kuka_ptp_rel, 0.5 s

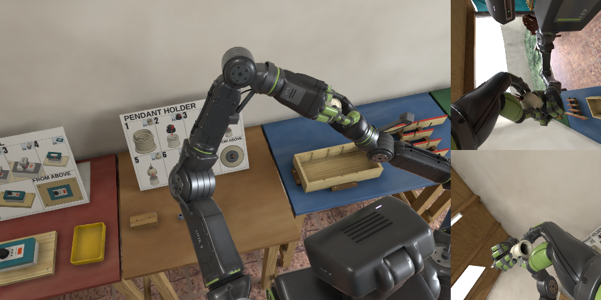R joints 70 57 -59 124 86 21 107, 402 -80 537, -31 73 61, 95 21 22, 28, tips 15 24 124, 24 68 125, 6 67 125, -10 43 55, -22 42 51. L joints 103 10 -35 72 123 -91 -82, 389 -54 562, 32 -73 -61, 89 45 -8, 33, tips 15 -22 125, 24 -69 126, 7 -70 125, -10 -43 55, -22 -42 51. Torso joints 392. Base. Camera -99 252 1137, 59 -10 -80, -22 -97 -4

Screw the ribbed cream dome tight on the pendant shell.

R: GRIP(13.2)
L: GRIP(45.2)
L: SET_thumb({thumb_x -3.1, thumb_y 36.1, thumb_z 8.3})
L: SET_index({index_x 1.3, index_y -24.5, index_z 4.3})
L: SET_middle({middle_x 0.2, middle_y -21.6, middle_z 5.0})
L: SET_ring({ring_x 0.1, ring_y 1.2, ring_z 1.2})
L: SET_little({little_x -0.3, little_y 0.0, little_z 1.0})
